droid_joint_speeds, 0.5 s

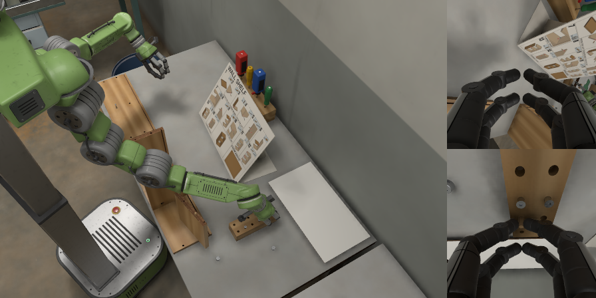R joints 59 8 34 40 38 -74 -113, 421 -629 69, 40 -15 -91, 35 94 0, 4, tips 18 -10 146, 18 10 146, -18 8 145, -18 -8 145. L joints 7 1 71 12 73 -100 119, 582 91 202, 12 -66 -74, 13 -73 67, 3, tips 19 10 147, 18 -10 147, -18 -9 146, -18 10 147. Torso joints 818. Base. Camera -166 -921 1389, 43 38 -82, 66 -75 0

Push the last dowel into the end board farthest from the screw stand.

[-0.02, -0.19, 0.26, 0.17, 0.07, -0.25, 0.15, 1.00, 0.000, 0.000, 0.000, 0.000, 0.000, 0.000, 0.000, 0.000, 0.000, 0.000, 0.000, 0.000, 0.00, 0.00, 0.00, 0.00, 0.00, 0.00, 0.00, 0.97, 0.000, 0.000, 0.000, 0.000, 0.000, 0.000, 0.000, 0.000, 0.000, 0.000, 0.000, 0.000, 0.000, 0.000, 0.000, 0.000]
